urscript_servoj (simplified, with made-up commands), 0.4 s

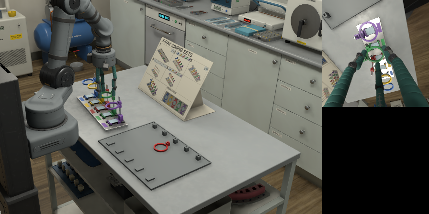R joints -47 30 8 129 -13 49 -103, 416 190 136, 1 0 -100, -95 -30 0, 57. Torso joints 784. Base. Camera -405 -1285 951, 54 70 -47, 80 -60 2
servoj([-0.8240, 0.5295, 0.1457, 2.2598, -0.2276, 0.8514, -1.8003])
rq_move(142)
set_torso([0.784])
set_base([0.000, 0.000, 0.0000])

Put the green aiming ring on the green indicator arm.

servoj([-0.8259, 0.5329, 0.1744, 2.2757, -0.2122, 0.7972, -1.7860])
rq_move(153)
set_base([0.000, 0.000, 0.0003])
